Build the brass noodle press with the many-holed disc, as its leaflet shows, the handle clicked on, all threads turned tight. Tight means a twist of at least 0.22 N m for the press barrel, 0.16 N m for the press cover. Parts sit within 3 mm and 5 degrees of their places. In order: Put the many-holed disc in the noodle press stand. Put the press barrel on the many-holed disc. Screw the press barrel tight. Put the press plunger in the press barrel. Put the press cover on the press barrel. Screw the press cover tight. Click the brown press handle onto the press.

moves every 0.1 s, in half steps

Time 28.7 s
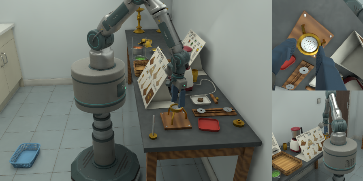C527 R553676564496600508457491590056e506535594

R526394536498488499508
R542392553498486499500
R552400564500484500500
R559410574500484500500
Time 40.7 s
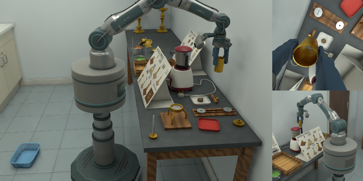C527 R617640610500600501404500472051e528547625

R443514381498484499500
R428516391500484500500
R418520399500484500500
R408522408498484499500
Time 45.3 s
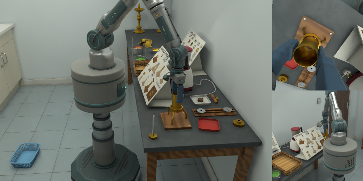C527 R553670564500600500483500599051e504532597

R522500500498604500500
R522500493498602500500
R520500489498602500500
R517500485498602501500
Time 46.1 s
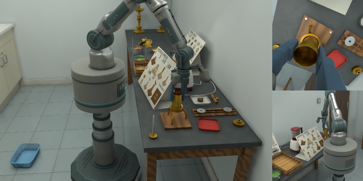C527 R561670560501600500598499517051e507536595

R498500477499604504500
R493500478500602504500
R489500480501602504500
R485500482502602504500
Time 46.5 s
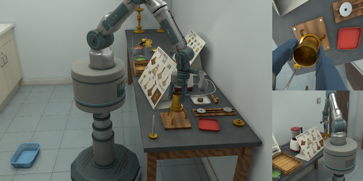C527 R560670555502600500582499443051e506537592

R482500486501602504500
R478500491502604504500
R477500495502604504500
R477500500503604503500
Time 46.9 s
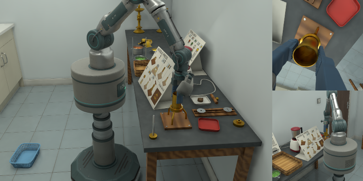C527 R557670552501600499527499404051e504536591

R477500502504600503500
R482500505504578502500
R487500505504554501500
R493500505505528502500
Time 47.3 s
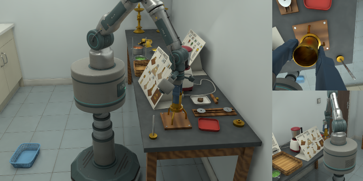C527 R552670552501600498460499409051e503534591

R497500503505510502500
hold
R499500503
R499500503503500501512
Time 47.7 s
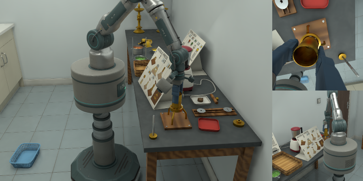C527 R552670553500600499456499410051e503535591

hold
hold
R499500503
R499498503502498499500
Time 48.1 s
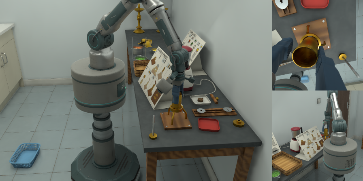C527 R552671552500600500456500410063e503535591

R499498498502484499500
R504496494500466500500
R513496494500434500500
R521498499499404498500
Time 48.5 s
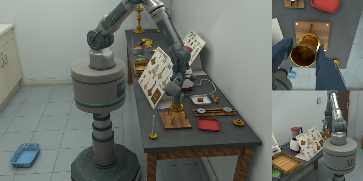C527 R554671551500600501492501400063e504536590

R523498506500392498500
R524496511500390498500
R523496514500390498500
R518496518500390500500
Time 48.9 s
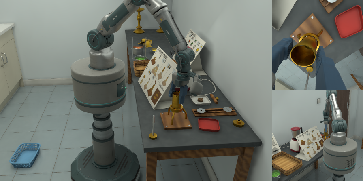C527 R560671553500600500569501428063e506538591

R513498523498390499500
R510496528500390497500
R503496528502390499500
R500496527502390499500
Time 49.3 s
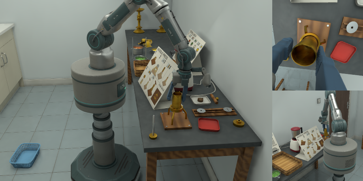C527 R562671558500600500600500493063e508537594

R494496528502390498500
R490496527500390498500
R483496524501392498500
R480498521500392500500
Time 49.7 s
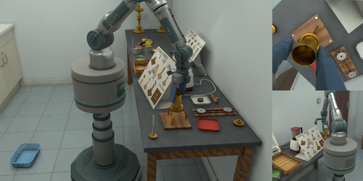C527 R560670563500600499572500570063e507534597

R476498513500390500500
R475496510501396502500
R482496503503428501500
R489498498502462500475
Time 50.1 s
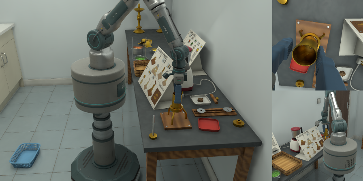C527 R555670565500600500508500600063e505532597

R496498496500484500500
hold
hold
R500498500500506500500
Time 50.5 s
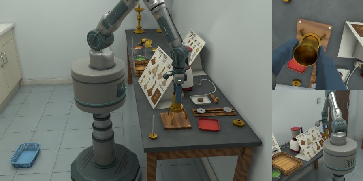C527 R555670564500600500500500600050e504532597

R504498500500526500500
R508498500500550500500
R512498497500572500500
R515498493500586500500
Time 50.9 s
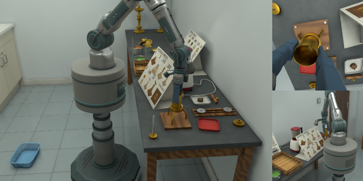C527 R558670564500600500543500590050e505533597

R514498491498592501500
R512498488498592501500
R509498486498592501500
R507498485499592502500
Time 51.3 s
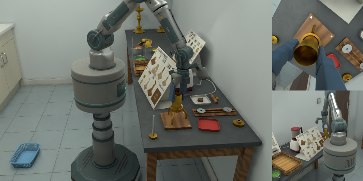C527 R560670561501600500591499540050e507535596

R504498484499592502500
R501498484499592502500
R496498483500592502500
R495498484500592502500
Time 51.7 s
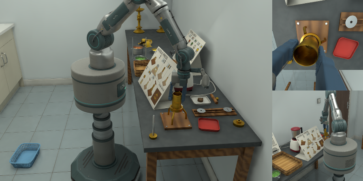C527 R561670556501600500596499471050e507536594

R491498486500592502500
R488498486502592504500
R486498490502592503500
R483498491503592503500
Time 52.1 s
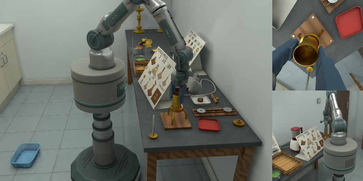C527 R558670553501600499555499416050e506537592

R482498494503592502500
R481498497503592504500
R481498500503594503500
R481498504502590502500
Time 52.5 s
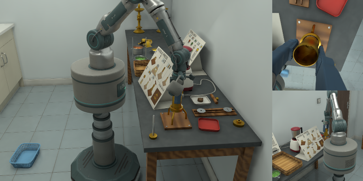C527 R554671552501600499487499401050e504535591

R486498505502572502500
R491498504502552502500
R495498504503528501500
R499498503503510501500
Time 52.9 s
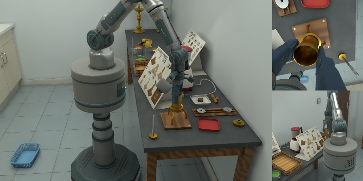C527 R552671553500600499457499410050e503535591

hold
hold
R503498501503500501512
hold
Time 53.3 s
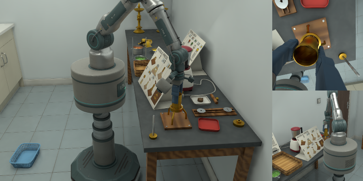C527 R552671553500600499455499411056e503535591

hold
hold
R498496501502490499500
R501496497500476500500
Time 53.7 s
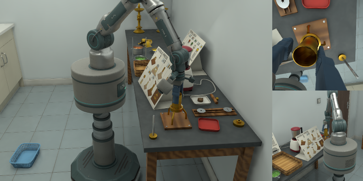C527 R552671552500600500460500408062e503535591

R506498495500450500500
R516498498499420498500
R523498500499402498500
R525496506500396498500
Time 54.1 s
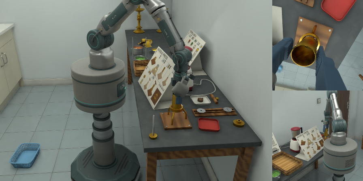C527 R556671551500600500521500402062e505537590

R521498510500394500500
R520496515500394500500
R516498521501396498500
R513498522501396498500
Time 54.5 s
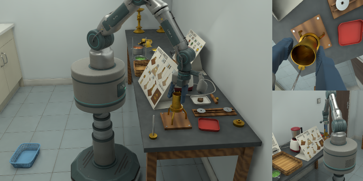C527 R561671555499600500585500447062e507538592

R508496524500396497500
R504496527501396497500
R499496527500396500500
R495498526500396500500
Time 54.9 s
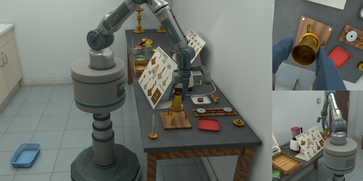C527 R562671559500600499599501515062e508537595

R490498525502396498500
R483496524503396499500
R480496518501396498500
R478498515500394500500
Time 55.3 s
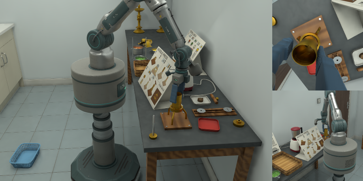C527 R559671564501600500559500581062e506534597

R475498511500394500500
R475498507500396500500
R478498501502416500500
R486496496502448500500
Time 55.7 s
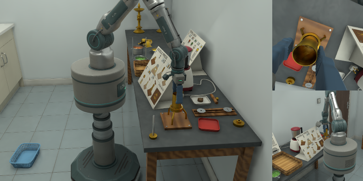C527 R554671565501600500484500599062e504532597

R492498495500474502476
hold
hold
hold
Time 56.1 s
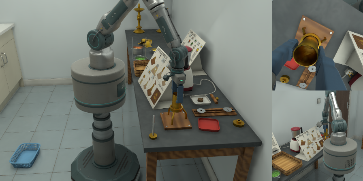C527 R553671564500600500476500597051e504532597

hold
hold
R502498500500514500500
R508498502500538500500
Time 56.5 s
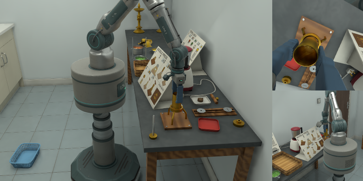C527 R553671564500600500480500598050e504532597

R512498500500564500500
R518498498500586500500
R520498495500598500500
R519498492498600500500
